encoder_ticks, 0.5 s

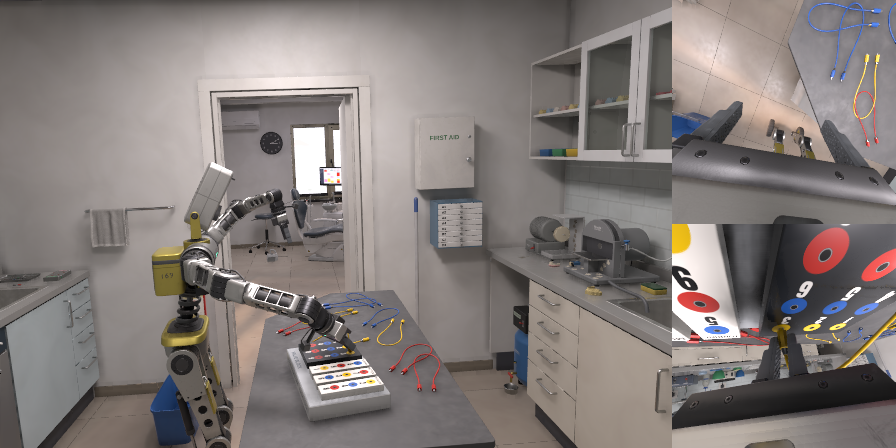R joints 91 69 -106 39 -33 63 -76, 533 -585 92, 62 35 -71, -49 87 -1, 11. L joints 132 55 -102 108 109 -96 57, 416 242 287, 24 0 -97, 8 -100 2, 110. Torso joints 473. Base. Camera 271 -1954 679, 17 97 -15, 98 -17 -4
3078,2835,837,2491,1667,2761,1185,11,3548,2672,890,3273,3283,956,2697,110,473,0,0,2048

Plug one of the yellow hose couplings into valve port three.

3015,2803,849,2432,1709,2767,1140,6,3548,2673,890,3275,3282,957,2697,110,472,0,0,2048
